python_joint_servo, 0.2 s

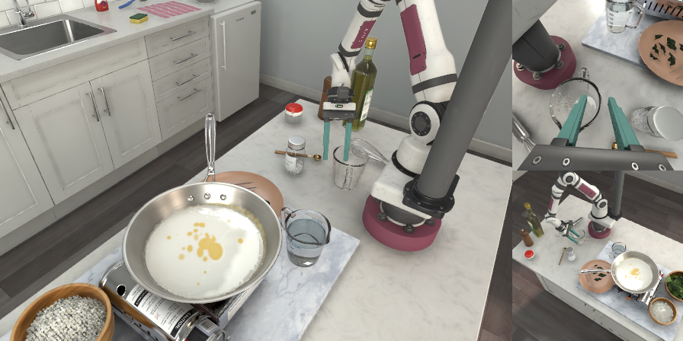R joints 32 32 124 0 67 4, 204 -51 1015, -30 50 -81, 92 38 -10, 40. Camera -57 698 1566, 44 -65 -62, -82 -58 2
arm.servo_j([0.558, 0.563, 2.167, 0.002, 1.174, 0.077])
arm.gripper.move(0.040)

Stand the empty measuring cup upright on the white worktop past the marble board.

arm.servo_j([0.568, 0.507, 2.136, -0.055, 1.277, 0.068])
